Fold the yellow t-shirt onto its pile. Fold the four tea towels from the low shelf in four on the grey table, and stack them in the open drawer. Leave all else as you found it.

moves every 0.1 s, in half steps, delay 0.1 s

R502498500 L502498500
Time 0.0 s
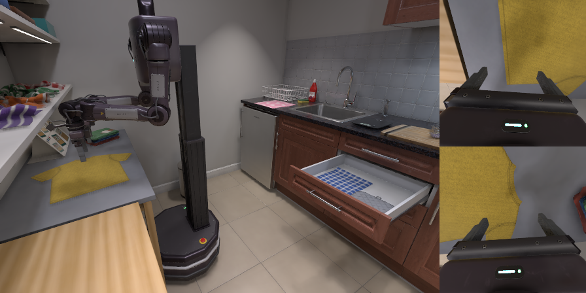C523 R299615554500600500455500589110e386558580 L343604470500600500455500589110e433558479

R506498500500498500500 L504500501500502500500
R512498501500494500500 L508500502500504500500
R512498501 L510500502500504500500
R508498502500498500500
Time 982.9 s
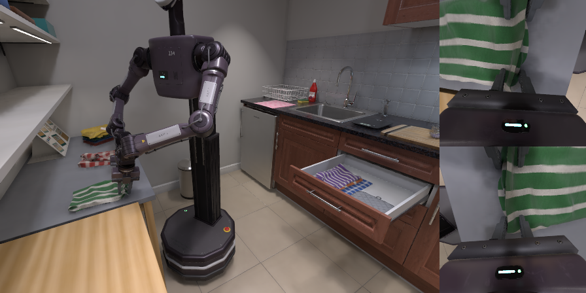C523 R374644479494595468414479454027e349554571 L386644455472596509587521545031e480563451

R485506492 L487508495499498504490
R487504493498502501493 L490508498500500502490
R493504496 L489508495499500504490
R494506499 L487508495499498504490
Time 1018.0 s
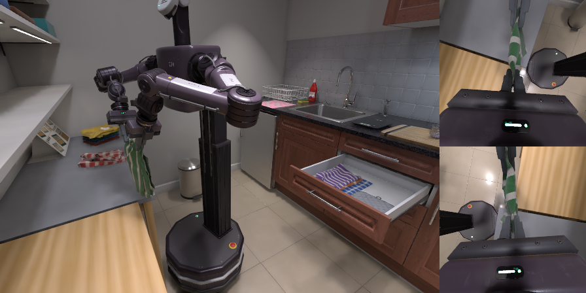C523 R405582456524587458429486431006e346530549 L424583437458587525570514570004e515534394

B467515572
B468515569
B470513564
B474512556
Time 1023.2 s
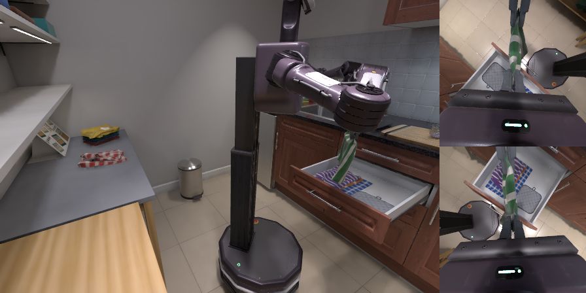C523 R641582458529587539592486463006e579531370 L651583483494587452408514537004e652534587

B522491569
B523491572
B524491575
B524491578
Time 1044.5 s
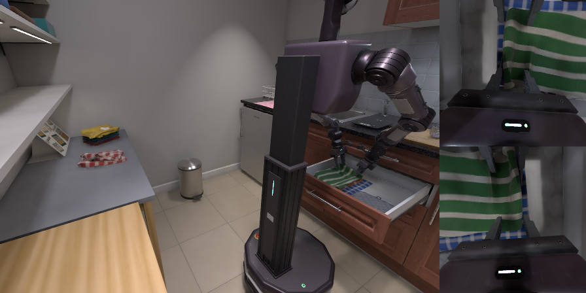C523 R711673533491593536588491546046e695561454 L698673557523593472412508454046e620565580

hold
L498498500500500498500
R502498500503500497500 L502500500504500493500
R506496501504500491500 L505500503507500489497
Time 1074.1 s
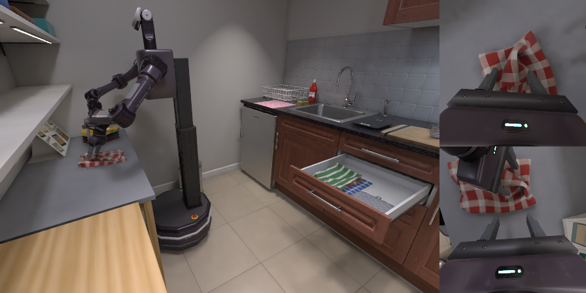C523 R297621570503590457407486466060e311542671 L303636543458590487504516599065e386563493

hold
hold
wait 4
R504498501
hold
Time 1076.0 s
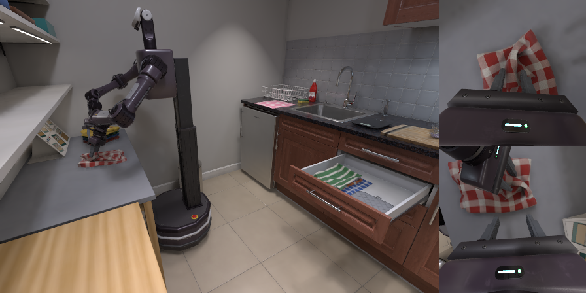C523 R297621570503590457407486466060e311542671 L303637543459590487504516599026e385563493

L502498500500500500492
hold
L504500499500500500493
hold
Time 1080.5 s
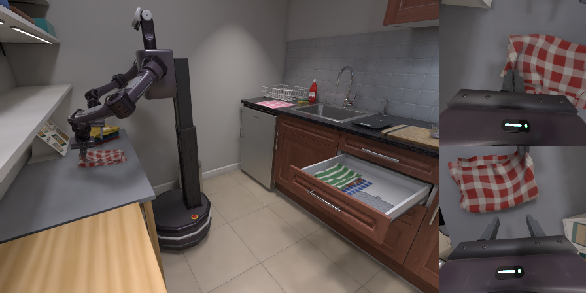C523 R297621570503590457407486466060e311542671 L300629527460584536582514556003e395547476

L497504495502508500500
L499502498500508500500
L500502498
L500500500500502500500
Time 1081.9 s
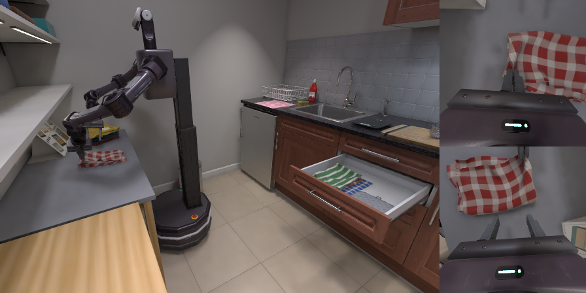C523 R295622567504589455407486466060e310543669 L299631525465584542587512549003e391547477

R490510475496496499500 L501506496503504497500
R490508475494496499500 L500506498503504497500
R490510475 L498504500503504497500
R490510475497498497500 L500506498503504497500
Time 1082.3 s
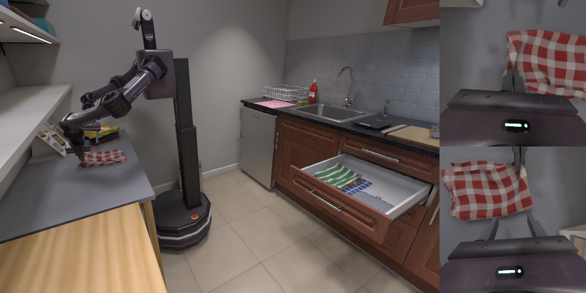C523 R293624561506587452408486463064e309545664 L298632525468584545588509546003e389547478

R492510475497498497500 L500506498501504496500
R491512477497498497503 L500508498501504496500
R491512477499498496500 L500508498503502497500
R492512475499496496504 L500508500503502497500
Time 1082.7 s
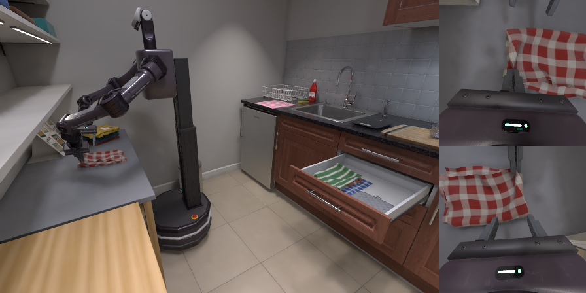C523 R290627555509586450408488462064e308547658 L298634524472584547590505543003e386547480

R494514476497496495500 L500508500501502496500
R493514478 L500510498501502494500
R494510484499500498500 L502508500
R497504489 L502504500500500498512
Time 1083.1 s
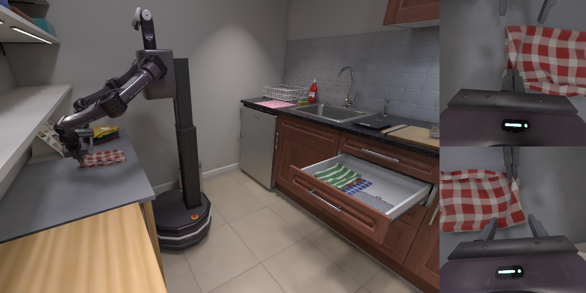C523 R288631549514585449409491460068e308548650 L298636524476584549591501542003e383548482

R501502496500498500500 L498502500
L493498496500500500529
R501498502 L493498496
L493498496500500500540
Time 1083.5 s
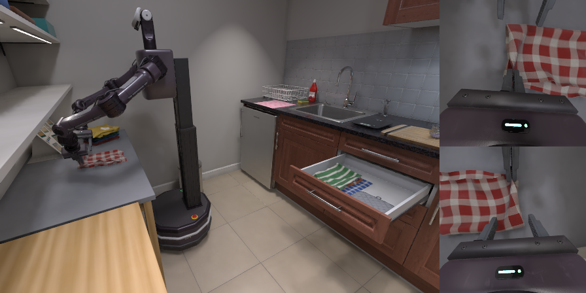C523 R288632548515585449409491459068e308548647 L297637523477584550591500542005e381548483

L496498499500500498531
L498496500501500496532
L500496500503500497500
L502498500
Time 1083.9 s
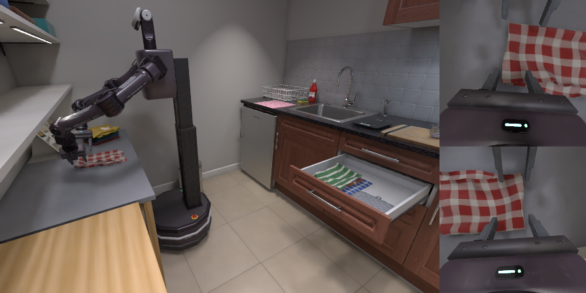C523 R287632548515585449409491459068e308548648 L295637522478584550591498542063e379547484

hold
hold
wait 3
R501498502 L503496503
hold
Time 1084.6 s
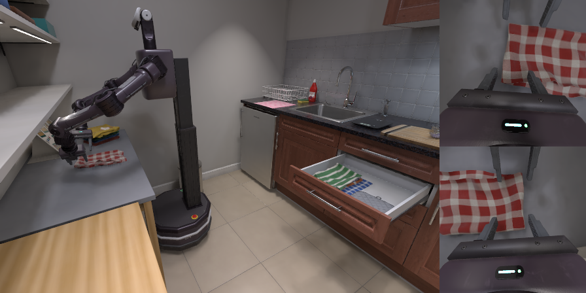C523 R287632548515585449409491459068e308548648 L295637522479583551591498542066e378547485

hold
hold
R500504500500500498500 L498500508500500498500
R496512499501500494500 L497500514500502498503
R494516499504500493500 L496500517
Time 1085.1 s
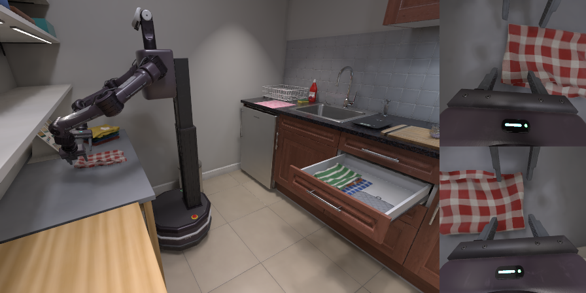C523 R287632548515585449409492459068e308548647 L295637523479583551591497542066e378547485

R494516499504500493497 L496500517500502498505
R496516499504500491500 L496502517
R496518499504500491500 L496504517
R494518499504500493500 L498508516500500498500
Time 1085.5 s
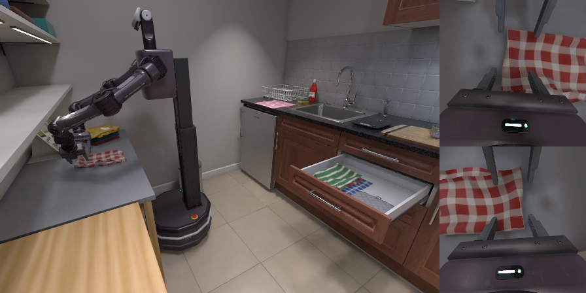C523 R286636547521585452409499459065e308549640 L293638526481583552591496541071e375547488

R494516499504500493500 L500512516501500496500
R498516500504500493500 L501514511
R501516502503500495500 L500516506
R501516502 L501514502
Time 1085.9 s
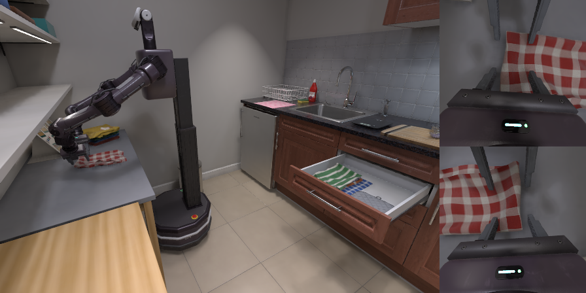C523 R284641547526585454409506459065e308549632 L292640529483584552591494541071e372549491

R501514502 L503512503
R504510501500502502500 L504510501500500502500
R503506503499502504495 L504506501500500502496
R505504503500500502500
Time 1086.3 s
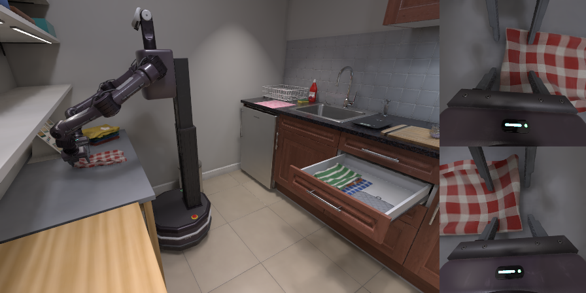C523 R284644546526585455409507460065e309550629 L292644530482584552591494541071e371550493

R507500504500500500490 L507500504500500500490
R509500504 L509500504
R509500504500500498485 L509500504500500498490
R507500504 L509500504
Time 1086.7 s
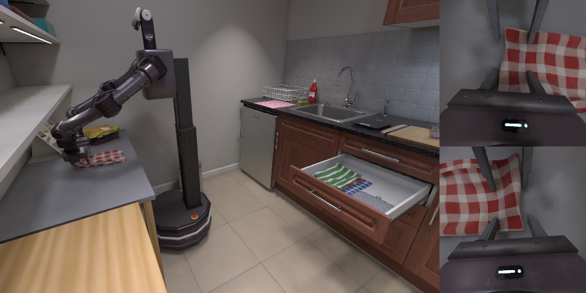C523 R284644547526585454409506460057e309550630 L293644530481583552591495541061e372550492

R505500503502500499495 L507500504500502498494
R507500504 L509500504
R507500504500500498495 L509500504500500498494
R509500504 L509500504501500496500
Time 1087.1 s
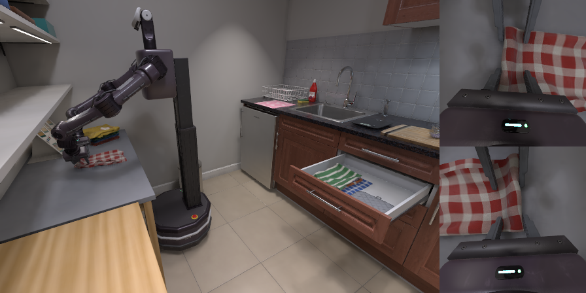C523 R285644547527585455409508460045e309550630 L294644530483583552591494540050e373550492

R509500504500500498495 L507500504501500496494
R509500504503498497500 L509500504
R507500504503498497495 L509500504501500496495
R509500504503500497500 L509500504
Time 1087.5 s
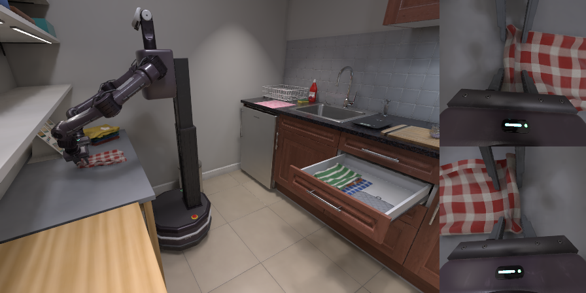C523 R286644548529585456409510460035e309550630 L295644531484583553591492541039e373550492

R509500504501500494494 L509500504501500496494
R509500504501500494500 L509500504501500494500
R507500504503500495500 L507500504503500495500
R507500504 L507500504503500497497
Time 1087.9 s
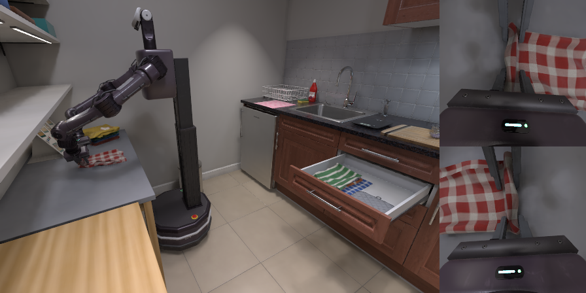C523 R287644548532584457409513460025e309550628 L296644531486583554591489541029e372550493

hold
hold
hold
R509502504500500498495 L509500504501500496497
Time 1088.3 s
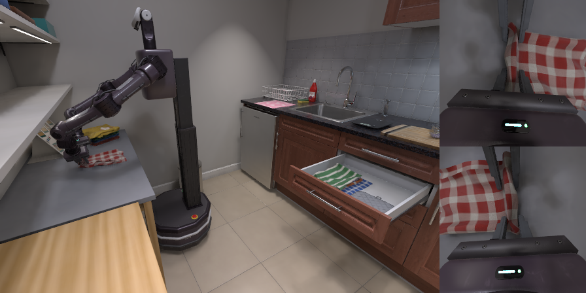C523 R287644548533584458410515460025e309549626 L296644531487583555591487541026e371550493

R511502505500500498490 L511500505501502494490
R513502507 L509502504
R511504507500500498490 L507502504500500498495
R509504506502500500490 L509502504
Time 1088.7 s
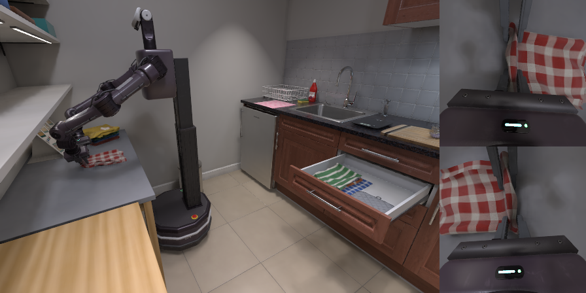C523 R288644548533584457410515460016e309550627 L297644532490583555590485540013e370550494

R509504506502500500492 L509502504500500500495
R509504506 L509502504e498496500
R511504507500500500492 L510504502
R511506507502500500495 L510504502
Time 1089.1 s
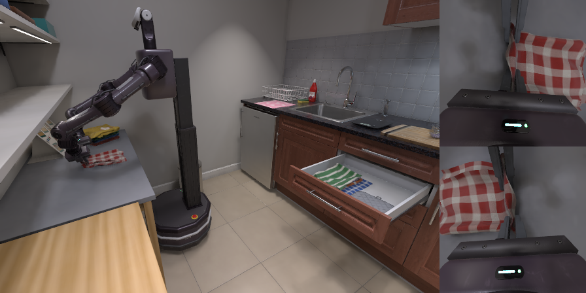C523 R289644548533584457410515460011e309550628 L298644532489582556590485540008e371550493

R511506507502498500495 L512504503
R511506507
hold
R511506507502500499500
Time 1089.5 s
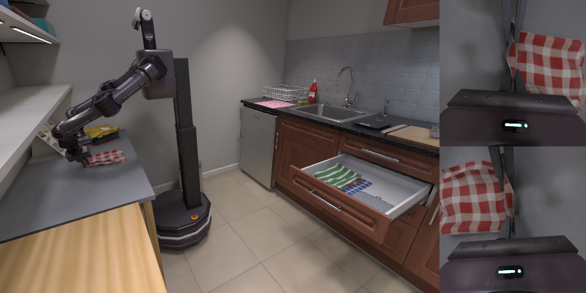C523 R289644549533584457410515460008e309550629 L298644533489582556590485540008e372550492

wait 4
R511502507500500500500 L510500502498500500500
R510498509500500502500 L512496503498500501500
R512494509499498506500 L510490502497500505500
R515488508498498508500 L508482500496500507500
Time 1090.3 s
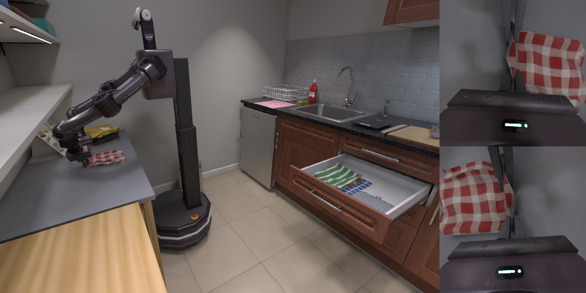C523 R290643549532584457409514460008e309551632 L299644533489583555591486540007e373550491

R515484508498498508500e495494528 L510476501496498509500
R513478507498500510500 L510472502495498511500
R513472507495500513500 L510468502495498513500
R516468508494498515500 L514466503492498515500
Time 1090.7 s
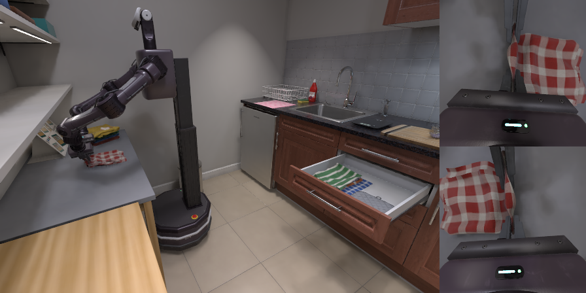C523 R292640550527585455409507459006e308550640 L301639533483583552591493541007e380549485

R518462509495498513500 L517462504493498513500
R520458509495500511500 L519458505495498511500
R522460510498500508500 L521458505496500507500
R524460510499498506500 L525460506495500503500
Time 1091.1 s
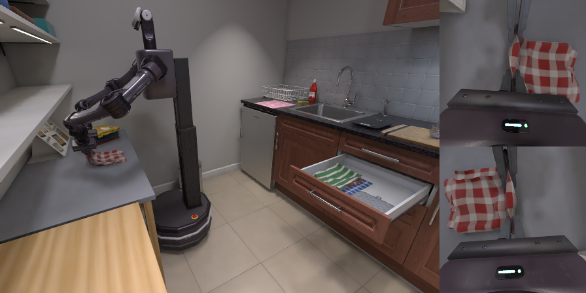C523 R296632551519585451409496458006e309549652 L304631535474584548590504543007e389548478

R524460510499498506500 L527460507495500503500
R528462511501500504500 L527462507495498503500
R529462509501500504500 L529462509495498503500
R527460509499498504500 L529460509497500503500
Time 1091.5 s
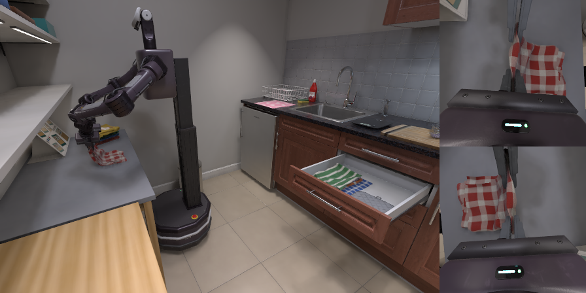C523 R301623553516586451410492458006e309547658 L309623536471585544590508543007e395545474

R527460509499498504500 L529460507497500503500
R527460509501500504500 L529462507495498503500
R527460509501500504500 L527460507
R527460509 L525460508498500501500
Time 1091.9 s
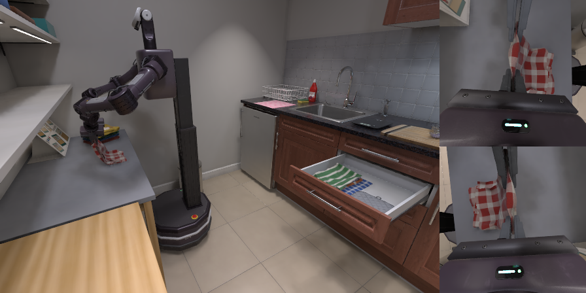C523 R307614555513586451410489457006e309544662 L316614538469586541589511544007e400542471

R525460508500500502500 L525460508e504478491
R524460510501500502500 L525460508498502500500
R525458508e492480500 L525460508
R525458508502500500500 L527458509498500500500
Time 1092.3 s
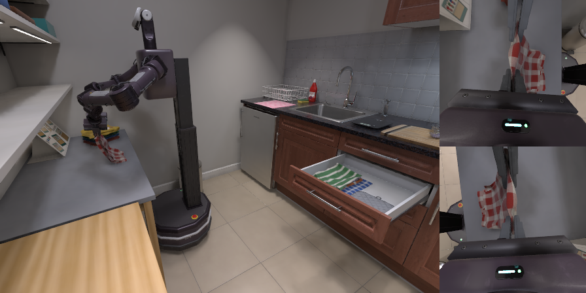C523 R313606557511586451411487457006e309542665 L321606540469586540589513543007e403537469

R525460508501500502500 L525458506498500501500
R524460510501502502500 L523458508498502501500
R524458510 L525460508
R523460508502500500500 L523460508498500500500
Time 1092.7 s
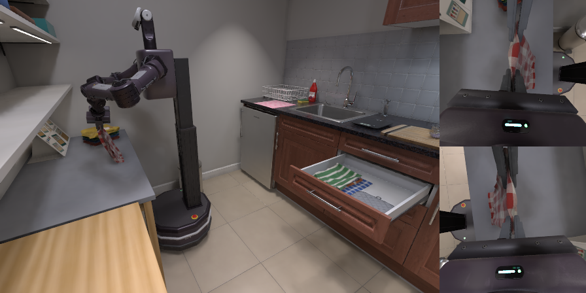C523 R318596558510587451410486458006e307538666 L326596541468586539590514542007e405534467

R519464507 L519464507
R519470507 L517470504498500500500
R515476506 L514474503
R511478505501502502500 L513478505498502500500
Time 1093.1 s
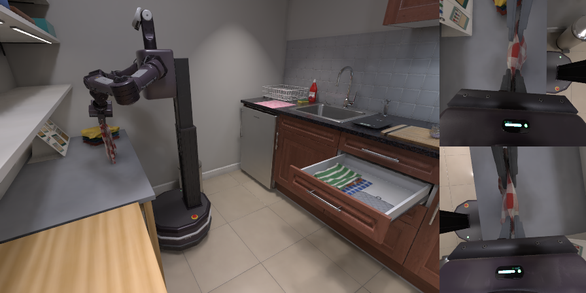C523 R322589560510587452410487458006e306535666 L330589543468587538589514542007e406531466

R511484505 L509482504
R507488504 L508486502
hold
R504498501
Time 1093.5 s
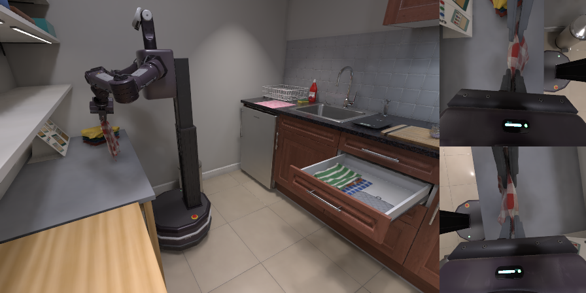C523 R324585561508588452410486459006e306534665 L332585543469587538590514541007e406530466

hold
hold
hold
hold
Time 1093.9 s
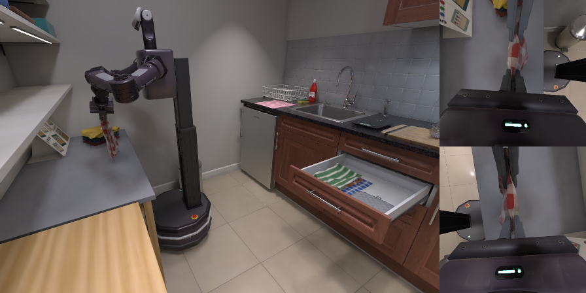C523 R324585560508588452410486458006e305534665 L332585543469587538590514541007e406530466

hold
hold
hold
hold
hold
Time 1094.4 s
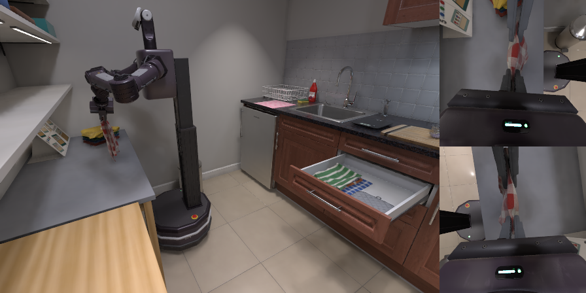C523 R324585560508588452410486458006e305534665 L332585543469587538590514541007e406530466

hold
R501498502
B500501501
B496507506
B490518515
B483530526
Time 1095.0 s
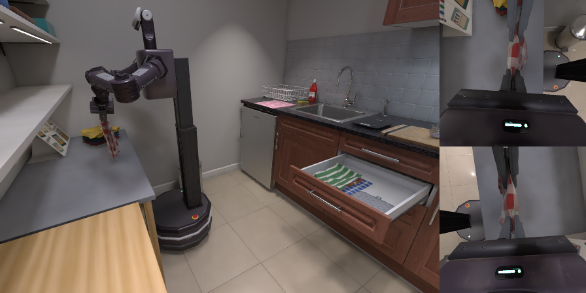C523 R325585559509587452411486457006e306534663 L333585542469588537589514543007e408530465

B477540535
B472547542
B471550545
B471550544
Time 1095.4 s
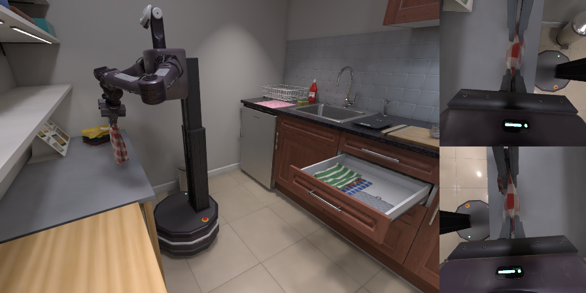C523 R349585536514588454416486447006e315534640 L359585520464587534584514553007e438529454

B473546541
B477539535
B483529527
B490518517
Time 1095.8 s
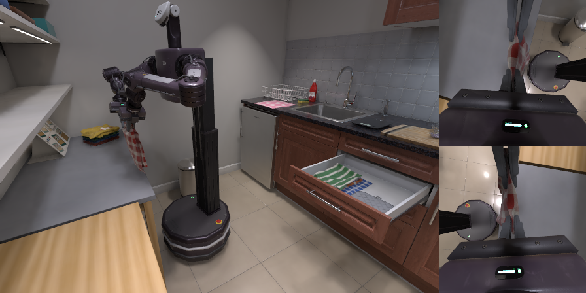C523 R376585516519588456423486438006e330534615 L388585501460587529577514562007e474530445

B496508507
B501506508
B504513520
B505524535
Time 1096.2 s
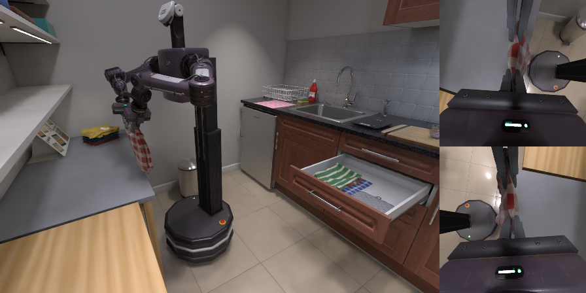C523 R380585512522587456425486435006e334534608 L392585497460587527575514565007e484530443

R515498489502498500490 B505534547
B506542557
B506547565
B506550570
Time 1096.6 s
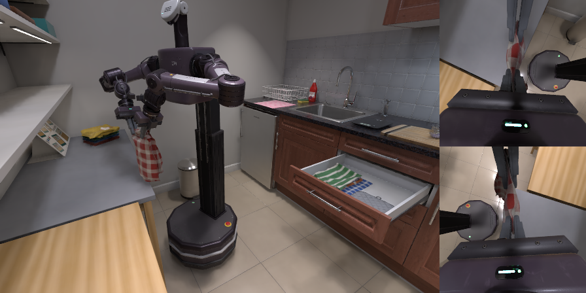C523 R400585486528588461437487424005e338534577 L415585473456587521564514576007e510529437

B506551572
R498498508 B507550571
B506547568
L501498502 B506544562
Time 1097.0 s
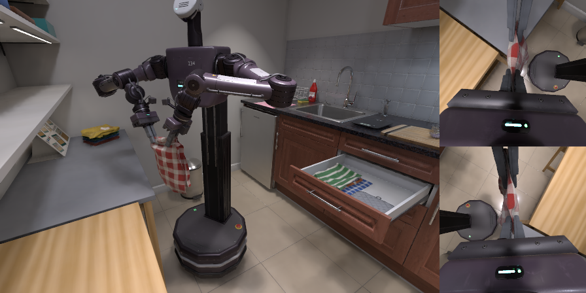C523 R433585457536588468455486412005e352534533 L450585449452587511545514588007e550530433

B505538554
R497498505 B505531544
R494498507498500500500 B504522532
B502512518
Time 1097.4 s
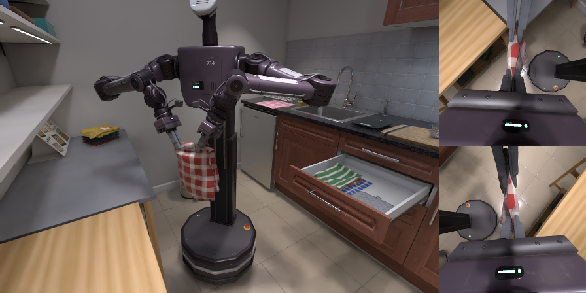C523 R461585441540588474469486406005e369534502 L479585436451587503531514594007e582530436

B501503506
B501501505
B503502512
B506505521
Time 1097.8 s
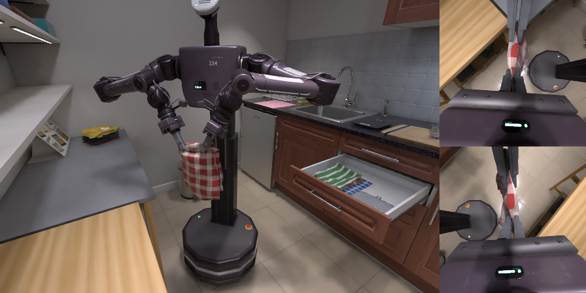C523 R463585440542587475472486405005e373534496 L481585435451587502528514595007e588530438

B508508530
B509510537
B511511543
R499498504 B513512549
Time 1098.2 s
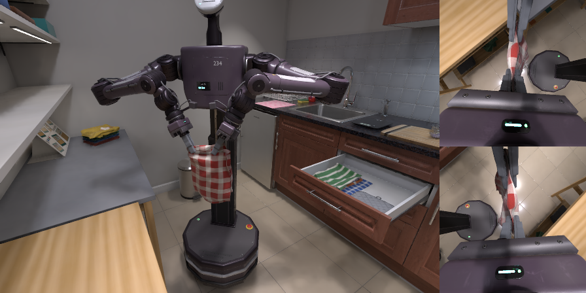C523 R476585432544587479482486403005e379534481 L494585429451587497518514597007e598530443

B514514555
B515515561
B516517566
L504498501500500500495 B517518570
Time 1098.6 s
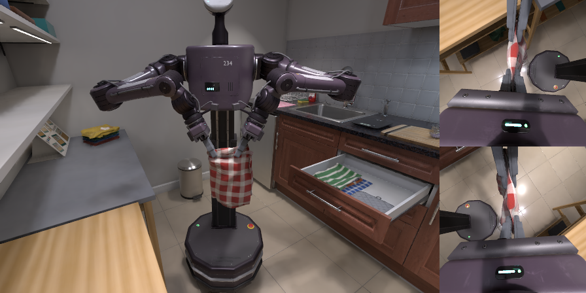C523 R497585422547587487499486401005e393534454 L516585422453587488501514599007e615530454

B518519573
B518519576
B519520579
B519521581
